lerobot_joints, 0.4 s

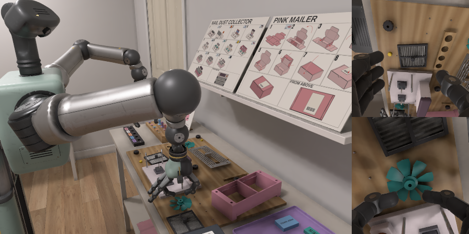R joints 109 38 -123 120 -64 3 4, 449 -184 49, 1 1 -100, -96 27 -1, 30, tips 0 -25 129, 23 102 129, 0 23 131, -23 103 129. L joints 128 58 -124 117 -68 24 -31, 471 257 175, 0 -24 -97, 100 -1 0, 75, tips 0 47 145, 23 -45 147, 0 -46 147, -23 -46 147. Torso joints 662. Base. Camera 145 -936 614, 35 88 -32, 92 -39 -4
{"right_j1.pos": 109.4, "right_j2.pos": 37.7, "right_j3.pos": -122.6, "right_j4.pos": 119.8, "right_j5.pos": -64.4, "right_j6.pos": 2.9, "right_j7.pos": 4.3, "right_grip.pos": 24, "right_thumb_x.pos": 0.0, "right_thumb_y.pos": -24.5, "right_thumb_z.pos": 128.9, "right_index_x.pos": 23.0, "right_index_y.pos": 102.2, "right_index_z.pos": 129.2, "right_middle_x.pos": 0.0, "right_middle_y.pos": 22.9, "right_middle_z.pos": 130.7, "right_ring_x.pos": -23.0, "right_ring_y.pos": 102.8, "right_ring_z.pos": 128.7, "left_j1.pos": 127.9, "left_j2.pos": 57.6, "left_j3.pos": -123.9, "left_j4.pos": 117.1, "left_j5.pos": -67.9, "left_j6.pos": 24.1, "left_j7.pos": -31.2, "left_grip.pos": 60, "left_thumb_x.pos": 0.0, "left_thumb_y.pos": 46.7, "left_thumb_z.pos": 144.8, "left_index_x.pos": 23.0, "left_index_y.pos": -45.3, "left_index_z.pos": 146.7, "left_middle_x.pos": 0.0, "left_middle_y.pos": -46.1, "left_middle_z.pos": 146.8, "left_ring_x.pos": -23.0, "left_ring_y.pos": -45.7, "left_ring_z.pos": 146.6, "t1.pos": 662.2, "forward.pos": 0.0, "left.pos": 0.0, "turn_left.pos": 0.0}

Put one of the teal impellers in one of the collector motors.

{"right_j1.pos": 108.0, "right_j2.pos": 37.4, "right_j3.pos": -123.0, "right_j4.pos": 119.1, "right_j5.pos": -63.7, "right_j6.pos": 1.7, "right_j7.pos": 3.9, "right_grip.pos": 23, "right_thumb_x.pos": 0.0, "right_thumb_y.pos": -24.4, "right_thumb_z.pos": 129.0, "right_index_x.pos": 23.0, "right_index_y.pos": 102.5, "right_index_z.pos": 129.0, "right_middle_x.pos": 0.0, "right_middle_y.pos": 23.3, "right_middle_z.pos": 130.9, "right_ring_x.pos": -23.0, "right_ring_y.pos": 102.9, "right_ring_z.pos": 128.6, "left_j1.pos": 127.9, "left_j2.pos": 57.6, "left_j3.pos": -123.9, "left_j4.pos": 117.1, "left_j5.pos": -67.9, "left_j6.pos": 24.2, "left_j7.pos": -31.2, "left_grip.pos": 60, "left_thumb_x.pos": 0.0, "left_thumb_y.pos": 47.1, "left_thumb_z.pos": 144.7, "left_index_x.pos": 23.0, "left_index_y.pos": -45.0, "left_index_z.pos": 146.3, "left_middle_x.pos": 0.0, "left_middle_y.pos": -45.9, "left_middle_z.pos": 146.8, "left_ring_x.pos": -23.0, "left_ring_y.pos": -45.9, "left_ring_z.pos": 146.4, "t1.pos": 662.1, "forward.pos": 0.0, "left.pos": 0.0, "turn_left.pos": 0.0}
